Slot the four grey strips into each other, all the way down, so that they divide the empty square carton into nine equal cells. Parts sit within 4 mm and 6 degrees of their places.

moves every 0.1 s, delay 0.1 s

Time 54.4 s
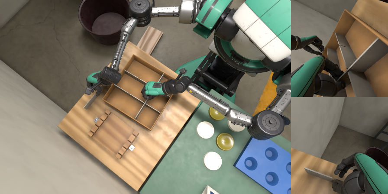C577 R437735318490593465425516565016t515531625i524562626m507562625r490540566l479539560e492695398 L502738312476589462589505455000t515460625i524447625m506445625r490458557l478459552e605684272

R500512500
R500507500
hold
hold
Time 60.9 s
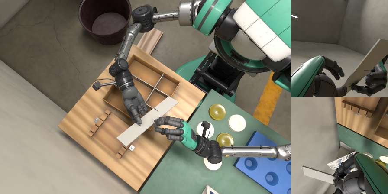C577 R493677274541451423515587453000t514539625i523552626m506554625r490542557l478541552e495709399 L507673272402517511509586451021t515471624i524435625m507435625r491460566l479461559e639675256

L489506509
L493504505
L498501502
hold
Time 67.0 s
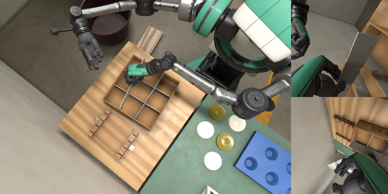C577 R447678330541451423515587453021t515529624i524564625m506565625r490541566l479539559e497704417 L482719324468581451588507453000t515462624i524448626m507448626r490458558l478459552e591678291

hold
hold
hold
L502502500498505500500
L503505501496509500500e503508493
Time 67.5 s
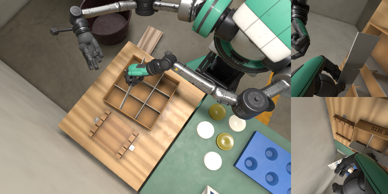C577 R447677330541451423515587453021t515529624i524564625m506565625r490541566l479539559e497704417 L482719324467581451588507453000t515462624i524448626m507448626r490458558l478459552e591678290

L503506501496509500500e502513493
L502506501497507500500e501511495
L501507501
L500506501500502500500
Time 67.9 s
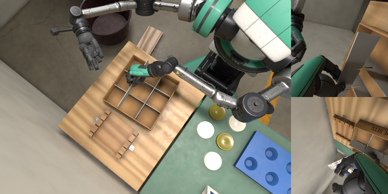C577 R447678330541451423515587453021t515529624i524564625m506565625r490541566l479539559e497704417 L483722325461578451582504442000t515462624i524448626m507448626r490458558l478459552e592682288

L500506501
L501507500
L501509500
L500510500
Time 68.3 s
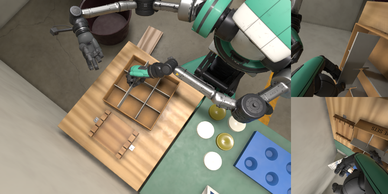C577 R447677330541451423515587453021t515529624i524564625m506565625r490541566l479539559e497704417 L483725325461578452581504441000t515462624i524448626m507448626r490458558l478459552e592684287

L500512500e498511501
L500514500e499518500
L501515500i499504499m499503499e499517500
L501516500
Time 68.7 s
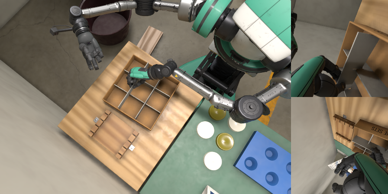C577 R447677330541451423515587453021t515529624i524564625m506565625r490541566l479539559e497704417 L483730325461578452581504441000t515462624i524448626m507448626r490458558l478459552e592688287

L501514500499500500500
L501513500e500512501
L500510500e500514501
L500508500e500512501
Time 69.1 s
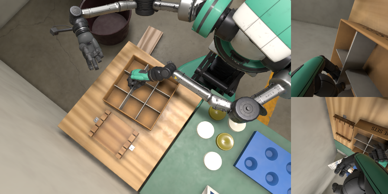C577 R447677330541451423515587453021t515529624i524564625m506565625r490541566l479539559e497704417 L483737325461578451581504441000t515462624i524448626m506448626r490458558l478459552e592695287

Le500507501
L501502500
hold
hold
Lt501496499i499502499m500502499
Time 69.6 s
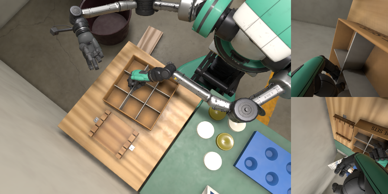C577 R447677330541451423515587453021t515529624i524564625m506565625r490541566l479539559e497704417 L483737325461578451581504441000t514462624i524448626m506448626r490458558l478459552e592696287

Lt501500500i500500501m500501500
L500501500t500501500i500499500m500499500
Lt500502500i500498500m500498500
Lt500502500i500498500m500497500
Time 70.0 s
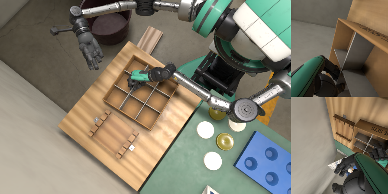C577 R447677330541451423515587453021t515529624i524564625m506565625r490541566l479539559e497704417 L483737325461578451581504441001t514463624i524448626m506448626r490458558l478459552e592696287

Lt500503500i500497500m500497500
Lt501508500i500488500m500489499r500500502l500501502
Lr500500504l500500503
Lt501505500r500501503l501502505
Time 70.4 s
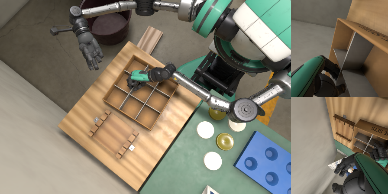C577 R447677330541451423515587453021t515529624i524564625m506565625r490541566l479539559e497704417 L483738325461578451581504441009t514467624i524443626m506443626r490458558l478459552e592697287

Lt501501501i500497500l500500503
L500492500r500500502
L500478500t500499500r500500502l500500502
L502466499t500501500i500499500m500499500
